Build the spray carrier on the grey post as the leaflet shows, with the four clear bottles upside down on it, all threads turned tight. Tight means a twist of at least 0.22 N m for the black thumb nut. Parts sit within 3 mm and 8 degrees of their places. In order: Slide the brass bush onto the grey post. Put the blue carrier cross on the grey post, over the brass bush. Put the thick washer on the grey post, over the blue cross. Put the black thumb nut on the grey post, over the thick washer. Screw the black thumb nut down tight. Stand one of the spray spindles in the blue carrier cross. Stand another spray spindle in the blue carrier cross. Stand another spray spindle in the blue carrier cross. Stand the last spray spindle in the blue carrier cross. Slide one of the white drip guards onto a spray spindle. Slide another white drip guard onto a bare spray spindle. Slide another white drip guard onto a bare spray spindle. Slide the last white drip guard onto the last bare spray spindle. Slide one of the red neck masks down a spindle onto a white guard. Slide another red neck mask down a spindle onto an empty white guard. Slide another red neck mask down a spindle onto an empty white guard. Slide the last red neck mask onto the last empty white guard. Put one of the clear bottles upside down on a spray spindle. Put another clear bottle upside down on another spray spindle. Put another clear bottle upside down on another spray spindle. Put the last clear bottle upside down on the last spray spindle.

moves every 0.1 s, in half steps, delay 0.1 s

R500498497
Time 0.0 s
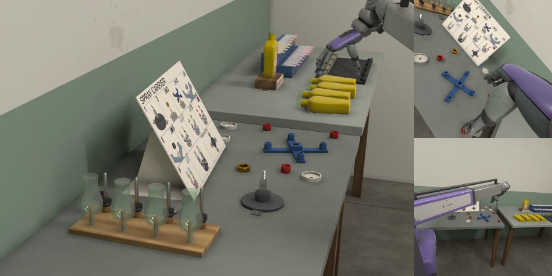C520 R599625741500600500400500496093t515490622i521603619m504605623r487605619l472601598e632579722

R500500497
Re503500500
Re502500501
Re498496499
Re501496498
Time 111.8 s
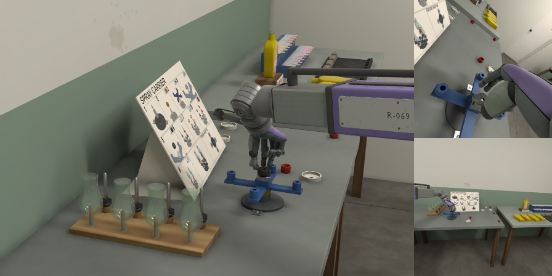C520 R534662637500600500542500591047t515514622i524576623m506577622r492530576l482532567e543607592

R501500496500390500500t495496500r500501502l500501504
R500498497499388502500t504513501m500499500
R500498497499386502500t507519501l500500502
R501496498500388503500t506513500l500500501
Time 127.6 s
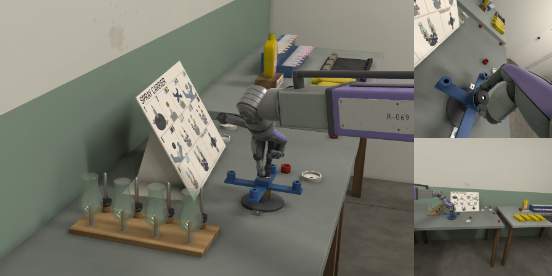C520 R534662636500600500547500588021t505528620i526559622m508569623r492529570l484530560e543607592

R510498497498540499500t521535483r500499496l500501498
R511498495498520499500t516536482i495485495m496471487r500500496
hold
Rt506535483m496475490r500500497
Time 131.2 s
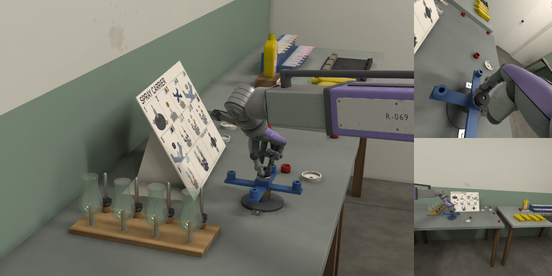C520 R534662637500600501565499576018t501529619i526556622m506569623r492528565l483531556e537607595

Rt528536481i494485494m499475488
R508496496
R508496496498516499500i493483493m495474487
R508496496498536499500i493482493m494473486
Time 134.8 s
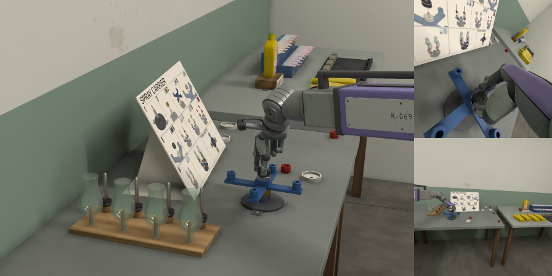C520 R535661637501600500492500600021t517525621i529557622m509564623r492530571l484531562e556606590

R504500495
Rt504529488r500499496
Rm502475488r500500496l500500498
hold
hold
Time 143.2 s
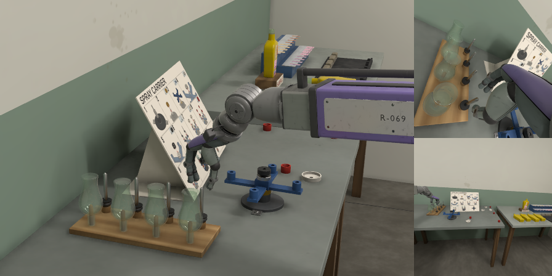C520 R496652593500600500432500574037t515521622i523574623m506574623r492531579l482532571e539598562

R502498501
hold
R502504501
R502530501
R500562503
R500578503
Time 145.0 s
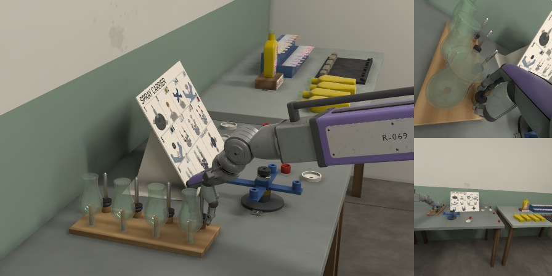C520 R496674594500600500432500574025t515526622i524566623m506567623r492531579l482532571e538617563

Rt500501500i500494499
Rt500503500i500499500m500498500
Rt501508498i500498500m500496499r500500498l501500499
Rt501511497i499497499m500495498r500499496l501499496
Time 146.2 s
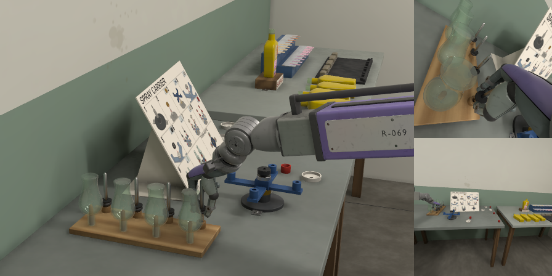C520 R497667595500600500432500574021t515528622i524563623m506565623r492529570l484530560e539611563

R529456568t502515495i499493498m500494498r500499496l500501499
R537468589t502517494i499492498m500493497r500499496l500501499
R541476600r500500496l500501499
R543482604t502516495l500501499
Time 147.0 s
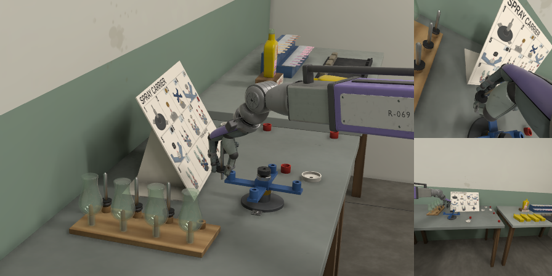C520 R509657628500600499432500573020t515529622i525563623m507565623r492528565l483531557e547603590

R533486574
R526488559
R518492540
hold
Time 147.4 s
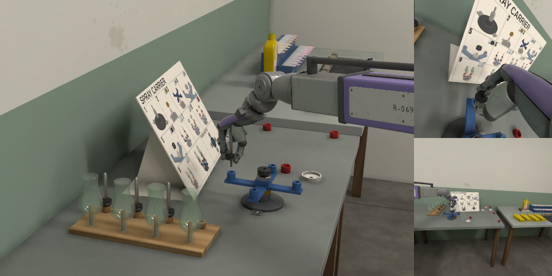C520 R515655642500600500432500574020t515529622i524563623m507565623r492529564l483531556e551602603

R504500505
R501500498501502498500
hold
hold
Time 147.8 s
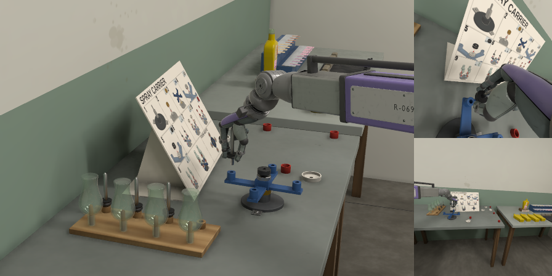C520 R516655644500600500433500574020t515529622i524563623m507565623r492529564l483531556e552601605

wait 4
R500498497
hold
hold
hold
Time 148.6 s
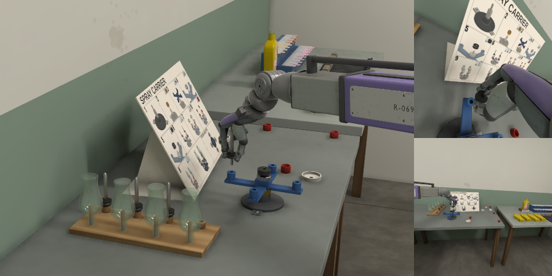C520 R515655643501600500433500574020t515529622i524563623m507565623r492529564l483531556e551601605

R501512498499500504500
R502526497500500507500
R502526497
R501516498t502513496i498492498m499494498
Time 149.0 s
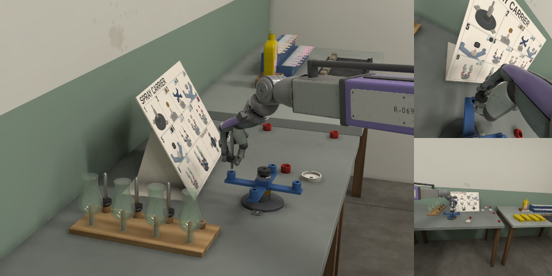C520 R515658643498600500433499574020t515529622i524563623m507565623r492529564l483531556e552604605

R501510498t502511497i498493499m500495499r499500498
R501508498
R501504498
hold
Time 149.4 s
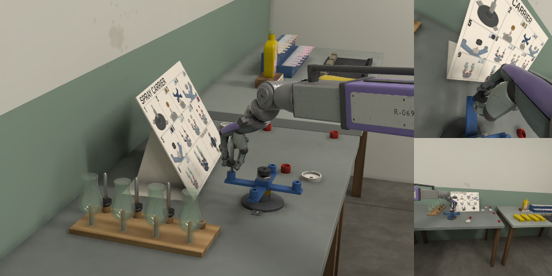C520 R515661643497600500433498574021t515529622i524564623m506565623r492529564l483531556e553607605

hold
R501510498
R500522497t501509498i499495499m500496499r500500499
R500524497t500503500i500498500m500499500
R500514497t500499500i500501500m500501500r499500500l501500500
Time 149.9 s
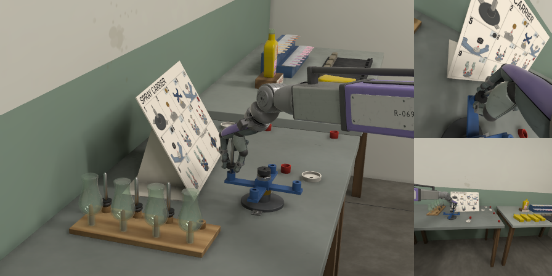C520 R515663643497600500433498574021t515528622i524563623m507565623r492529564l483531556e553608605

R501504498r499500500l499500500
Rt501499499i500501500r500500499l499500500
Ri500501500m500501500r500500499l500500501
Rt500497500i500503500m500503500l501500500
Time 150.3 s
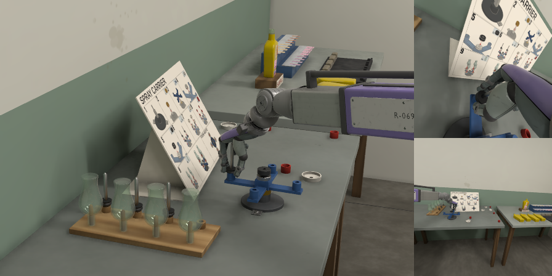C520 R515665643497600500433498574025t515527622i524565623m507567623r492529564l482531556e553610605

Rt500494500i499509499m500507499r500500503l501500504
R501494498m500507499l501499507
R501484498t500497500i500506500m500504500r500501509l500500506
R501470498m500501500r500501506l500501509
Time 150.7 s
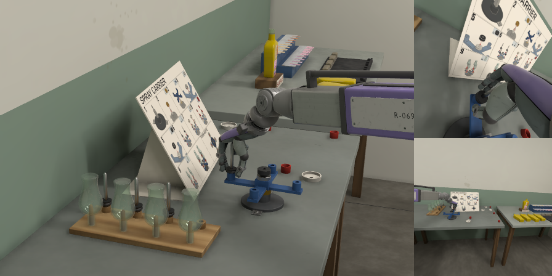C520 R515664643497600500433498574037t515522622i523573623m507574623r492529568l483531560e553610605

R500452500l500501505
R500434500r500501503
R500412500r500501503l500501502
R496404492500498500500l500501502
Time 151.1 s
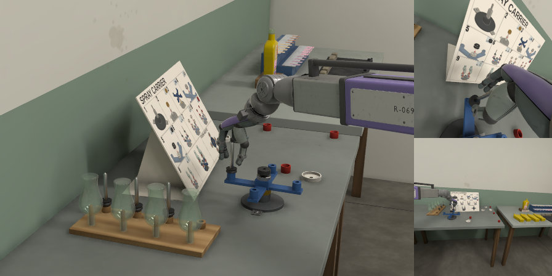C520 R515655643497600500433498574038t515521622i524574623m507574623r492530574l482531566e553603604

R479412475500496500500r499501503l500501502
R457440451500494500500l500500504
R438480429501492498500
R427510417501490498500l500500503
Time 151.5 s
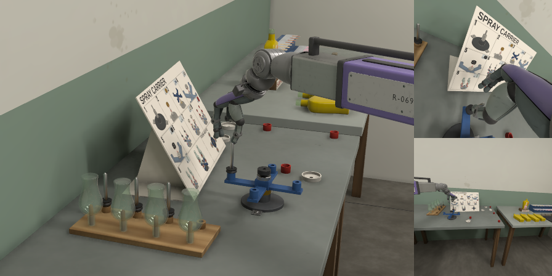C520 R510640637498600500431498572038t515521622i524574623m507574623r491531577l482532569e550590601

R422526413498488499500
R421528412498488499500
R421528412500490500500
R422528413500490500500
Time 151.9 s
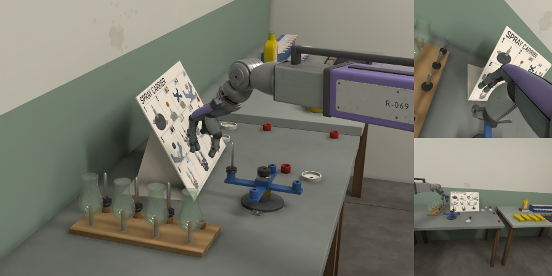C520 R495645620499600500426499567038t515521622i524574623m507574623r491531578l482532570e539592589

R428526420500490500500
R434524427498490499500
R445520437498492499500
R460514453
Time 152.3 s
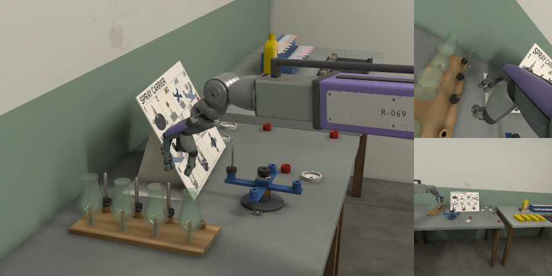C520 R482650605500600500422500562038t515521622i524574623m507574623r491531578l482532570e527597576

R479506475
hold
hold
hold
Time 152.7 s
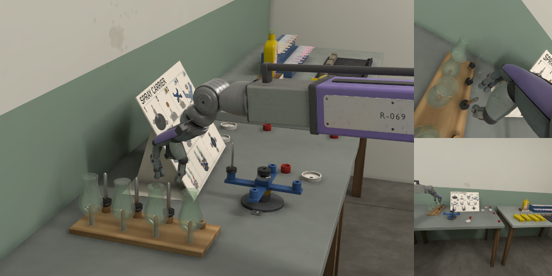C520 R478652600500600500421500561038t515521622i524574623m507574623r491531578l482532570e523598572

hold
hold
R503498502
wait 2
R502498501500498500500
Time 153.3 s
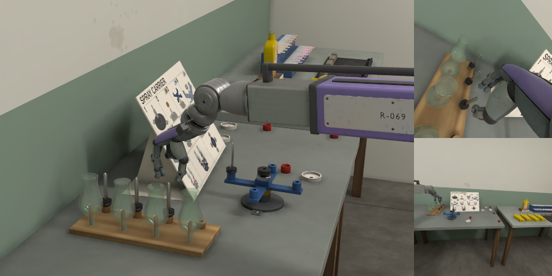C520 R478651600500600500421500561038t515521622i524574623m507574623r491531578l482532570e523598572

hold
hold
R500530500
R498562499
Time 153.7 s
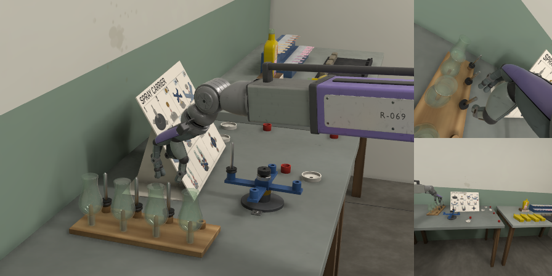C520 R478651600500600500420500561038t515521622i524574623m507574623r491531578l482532570e523598573

R498582499
R500578500
R502570501
R502558501t500502500i500494499m500498500
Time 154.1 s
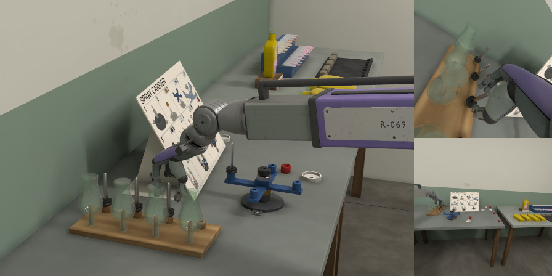C520 R477665600500600500421500561038t515521622i524574623m507574623r491531578l482532570e522609573

R502538501t500505500i500490500m500495500
R501520498t500505500
R501508498t500505500m500495500
Rt500504500i500494499m500495500
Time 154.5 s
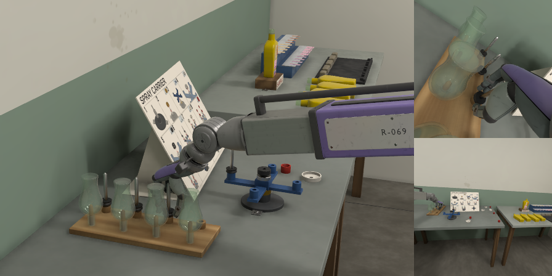C520 R477674600500600500421500561027t515526622i524565623m507570623r491531578l482532570e522617573

Rt500504500i500493499m500495500
Rt500499500i500499500m500495500
Rt500502499m500499500
Rt501509498i499498500m500498499r500500498l501500499
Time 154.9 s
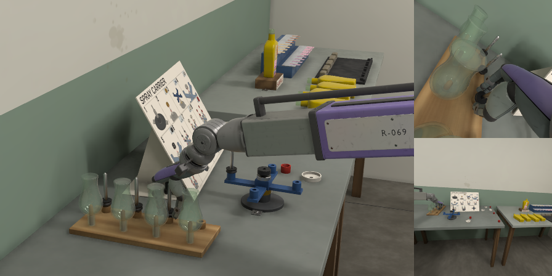C520 R477674600500600500421500561023t515526623i524562623m507565623r491531578l482532570e522617573

Rt501515496i499494499m499496498r501499496l501499497
Rt501512497l502499496
Rt501512497i499493499m500494498r500499496l502499496
Rr500499496l502500496
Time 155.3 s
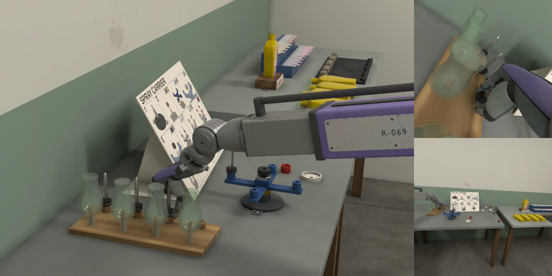C520 R477674600500600500421500561021t515528622i524563623m506566623r492531576l482531567e522617573

Rm500494498r500499496l501499496
Rt501512496r500499496l501499496
Rt501513496r500499496l501499496
R503492500m500494498r500499496
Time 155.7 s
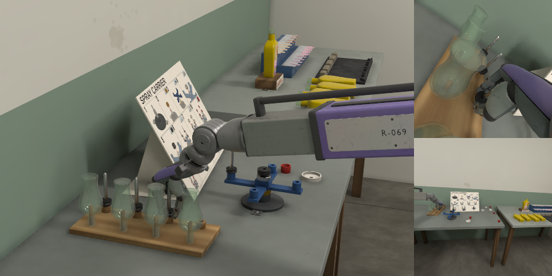C520 R477674600500600500421500561021t515528622i524562623m506565623r492530572l484530562e522617573

R503482500m500493498r500499496
R502466501t501514496i499493499r500499496l500501499
R503450502r500499496l500501499
R508430506r500500496
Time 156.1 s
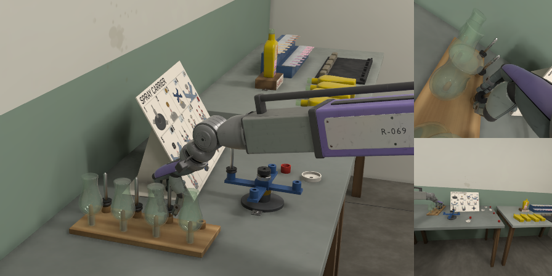C520 R477671600500600500421500561020t515528622i524562623m507565623r492528568l484530559e522615573

R516414512t502516495i498493498m499492497l500501499
R529406524
R547406537i498492498r500500497
R565418550
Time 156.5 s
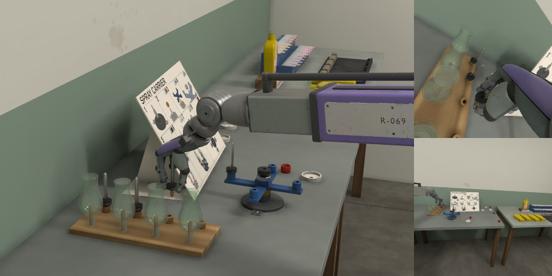C520 R480656603500600500421500561020t515528622i524562623m506565623r492528566l483531557e525602575

R578434562
R585452570
R590466573
R592476575
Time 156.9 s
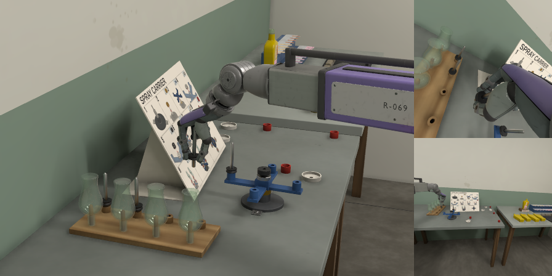C520 R493643614500600500420500561020t515528622i523562623m506565623r492528565l483531557e536591583

R593482576
R595488577
R594492574
R593496576
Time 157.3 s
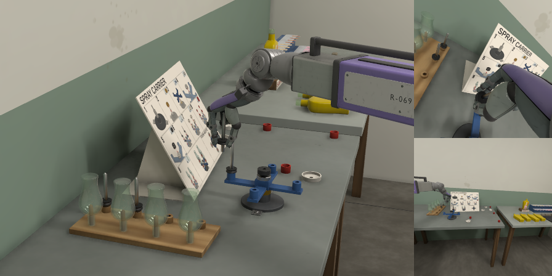C520 R511640629500600500420500561020t515528622i523562623m506565623r492528565l483531557e551588596

R592500575
R592510575
R590522573
R582536565
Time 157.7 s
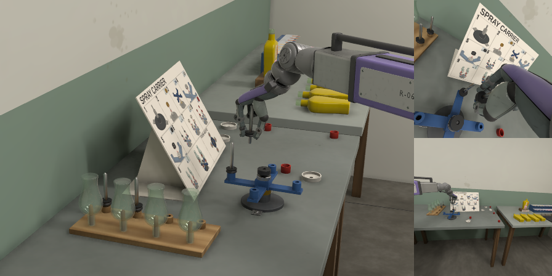C520 R528640643500600500420500561020t515528622i523562623m506565623r492528565l483531557e565589608

R567550554
R547556537
R526556522
R513542509
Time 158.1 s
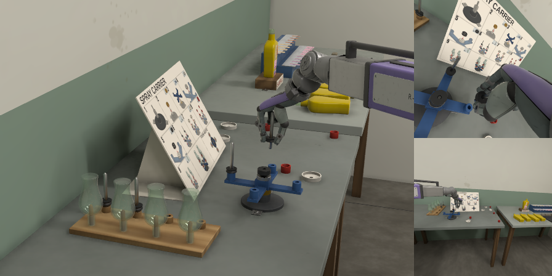C520 R541649655500600499420500561020t515528622i523562623m506565623r492528565l483531557e576596618

R504522501
R501506498
hold
hold
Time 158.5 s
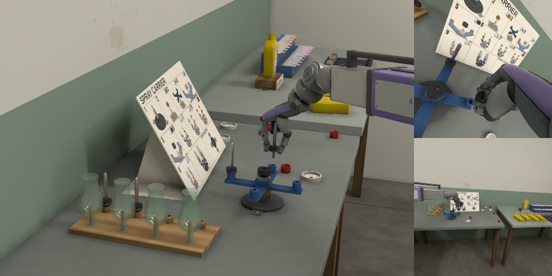C520 R543655656500600500421500561020t515528622i523562623m506565623r492528565l483531557e577601619

hold
hold
R500498497
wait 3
R498514496502500501500
R498528493t501516495i499492498m500491497r499501498
